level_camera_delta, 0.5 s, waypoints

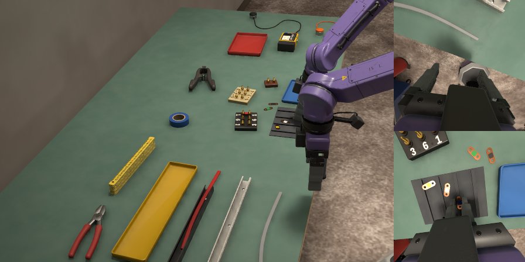R 270 862 1386, -25 97 7, 27 0 96, 15. L 234 769 983, 0 100 0, 13 0 99, 94. Camera 880, -3 55 84, 100 5 0

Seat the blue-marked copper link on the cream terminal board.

R500491500500501500493 L500501501500500500500
